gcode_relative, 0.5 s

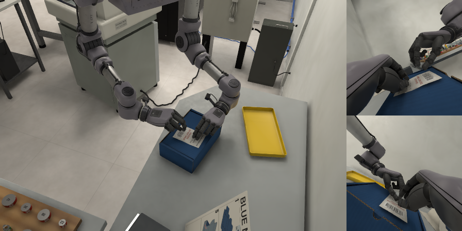R 329 -73 920, 52 47 -71, 62 36 69, 8, tips 15 36 125, 21 58 126, 5 59 125, -11 40 66, -27 38 59. L 380 -33 892, 5 -71 -71, -39 64 -67, 0, tips 16 -47 123, 21 -58 126, 5 -54 126, -11 -41 60, -27 -38 55. Base. Camera 868 -522 1695, -56 43 -71, 60 80 1

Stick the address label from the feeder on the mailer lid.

T1 G91 G1 X24.3 Y5.9 Z-20.8 A0.0 B0.0 C0.0 S0.0
T1 M100 (thumb) -0.1 5.7 -1.4
T1 M100 (index) -0.3 -4.2 -0.8
T1 M100 (middle) 0.0 -3.4 -0.8
T2 G91 G1 X-0.3 Y-0.6 Z-1.0 A0.0 B0.0 C0.0 S0.1
